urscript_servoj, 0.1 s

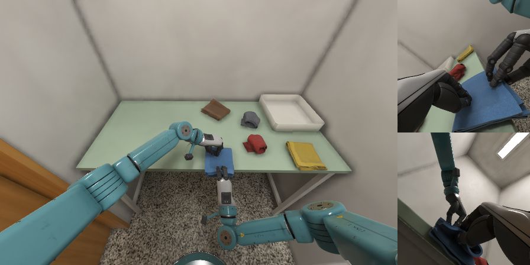R joints 37 24 -104 84 -78 -103 120, 440 -120 827, 96 -8 -28, 28 -2 96, 1, tips 15 35 126, 22 51 126, 2 50 126. L joints 58 0 -60 56 76 -50 -48, 522 -118 832, 3 -21 -98, -16 96 -22, 0, tips 15 -44 123, 21 -48 125, 7 -48 124. Torso joints 309. Base. Head -5 46. Camera 148 -7 1365, 69 -6 -72, -9 -100 0
servoj([0.6417, 0.4133, -1.8133, 1.4585, -1.3666, -1.7984, 2.1030]) # right
rq_move(254) # right
set_thumb([0.015, 0.035, 0.126]) # right
set_index([0.022, 0.051, 0.126]) # right
set_middle([0.002, 0.050, 0.126]) # right
servoj([1.0141, -0.0065, -1.0481, 0.9786, 1.3318, -0.8709, -0.8293]) # left
rq_move(255) # left
set_thumb([0.015, -0.044, 0.123]) # left
set_index([0.021, -0.048, 0.125]) # left
set_middle([0.007, -0.048, 0.124]) # left
set_torso([0.309])
set_base([0.000, 0.000, 0.0000])
set_head([-0.0875, 0.8029])

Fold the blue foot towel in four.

servoj([0.6376, 0.4160, -1.8021, 1.4607, -1.3763, -1.7918, 2.0999]) # right
rq_move(255) # right
set_thumb([0.019, 0.068, 0.111]) # right
set_index([0.018, 0.031, 0.116]) # right
set_middle([0.005, 0.041, 0.120]) # right
servoj([1.0138, -0.0071, -1.0481, 0.9771, 1.3319, -0.8707, -0.8306]) # left
set_thumb([0.019, -0.071, 0.109]) # left
set_index([0.018, -0.028, 0.115]) # left
set_middle([0.005, -0.039, 0.119]) # left
